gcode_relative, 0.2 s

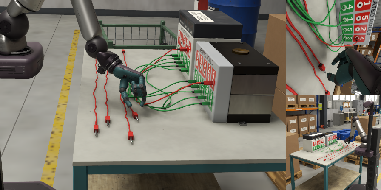R 501 -308 49, 10 -68 -73, 99 15 0, 15, tips 15 26 124, 15 68 125, 7 43 74, -10 40 66, -22 39 59. Base. Camera 357 -1601 574, 12 93 -36, 99 -11 5

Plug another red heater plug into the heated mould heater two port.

G4 P0
